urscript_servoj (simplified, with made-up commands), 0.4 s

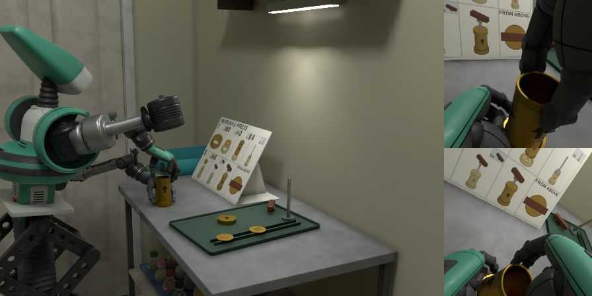R joints 120 40 -112 133 -116 89 -62, 417 -100 949, 0 1 -100, 91 -40 0, 46, tips 14 13 124, 24 73 125, 6 74 125, -9 40 59, -21 39 54. L joints 27 27 -47 119 34 -52 61, 415 -94 865, -15 -71 -68, -98 21 0, 39, tips 15 -9 124, 15 -82 125, 6 -45 63, -10 -43 56, -22 -42 51. Torso joints 234. Base. Camera -367 -1594 1424, 56 80 -21, 82 -57 0
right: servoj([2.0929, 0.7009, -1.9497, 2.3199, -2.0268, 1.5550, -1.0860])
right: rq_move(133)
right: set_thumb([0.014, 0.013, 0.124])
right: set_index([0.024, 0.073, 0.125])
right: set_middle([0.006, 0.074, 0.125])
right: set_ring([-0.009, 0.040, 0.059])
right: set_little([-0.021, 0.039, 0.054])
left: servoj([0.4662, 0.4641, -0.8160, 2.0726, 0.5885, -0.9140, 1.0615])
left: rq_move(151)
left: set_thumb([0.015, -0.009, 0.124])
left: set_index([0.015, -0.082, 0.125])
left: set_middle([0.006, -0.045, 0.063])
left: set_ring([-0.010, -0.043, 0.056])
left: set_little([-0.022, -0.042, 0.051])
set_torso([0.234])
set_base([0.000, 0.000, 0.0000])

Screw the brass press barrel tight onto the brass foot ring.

right: servoj([2.1444, 0.3780, -2.0173, 1.9790, -1.5066, 1.7748, -0.3558])
right: rq_move(172)
right: set_thumb([0.016, 0.030, 0.122])
right: set_index([0.023, 0.062, 0.123])
right: set_middle([0.006, 0.064, 0.122])
right: set_ring([-0.010, 0.041, 0.058])
right: set_little([-0.021, 0.041, 0.052])
left: servoj([0.4618, 0.4648, -0.8172, 2.0664, 0.5882, -0.9060, 1.0596])
left: rq_move(191)
left: set_thumb([0.017, -0.033, 0.121])
left: set_index([0.017, -0.060, 0.122])
left: set_middle([0.006, -0.044, 0.063])
left: set_ring([-0.011, -0.044, 0.055])
set_torso([0.237])
set_base([0.000, 0.000, 0.0003])
